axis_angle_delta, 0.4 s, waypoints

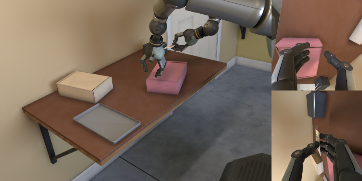R 636 -175 146, 88 -2 -47, -47 0 -88, 0, tips 0 -1 142, 23 14 146, 0 11 145, -23 15 147. L 609 146 126, 22 -8 -97, 95 24 20, 40, tips 0 30 145, 23 -28 147, 0 -28 146, -23 -28 147. Base. Camera 16 1176 695, 49 -72 -49, -85 -52 -8

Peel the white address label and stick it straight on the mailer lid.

right position: -5.1 7.8 -0.3; rotation: 0.04 0.48 0.88 6.6; thumb: 0.0 1.3 -0.9; index: 0.0 0.0 0.0; middle: 0.0 -1.7 -0.8; ring: 0.0 0.0 0.0
left position: 0.0 0.0 0.0; gripper: 4.0; thumb: 0.0 0.0 -0.1; index: 0.0 0.1 0.0; middle: 0.0 0.0 0.0; ring: 0.0 0.0 0.0
base: 0.0 0.0 0.0
